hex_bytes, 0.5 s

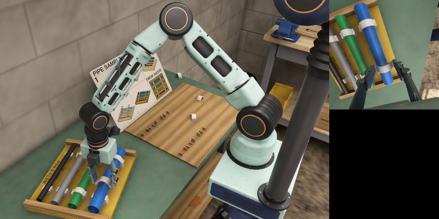R -187 840 689, 0 100 1, 96 0 -28, 60. Base. Camera 943, 1 61 79, 100 -2 0

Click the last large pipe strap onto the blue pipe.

6C17A38E17F97EB737A1A800800800
